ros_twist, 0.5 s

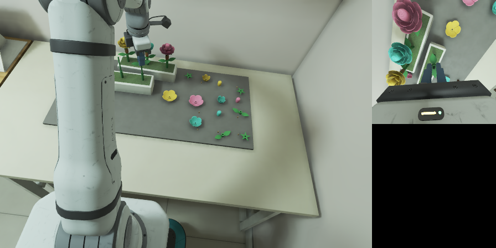R 629 40 159, 2 3 -100, -90 -43 -3, 11. Base. Camera 13 -130 738, 54 -2 -84, 9 -99 8

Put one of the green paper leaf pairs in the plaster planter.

twist: {linear: {x: 0.001, y: 0.000, z: -0.073}, angular: {x: 0.00, y: 0.00, z: 0.00}}
gripper: {position: 0.009}
cmd_vel: {linear: {x: 0.000, y: 0.000}, angular: {z: 0.000}}
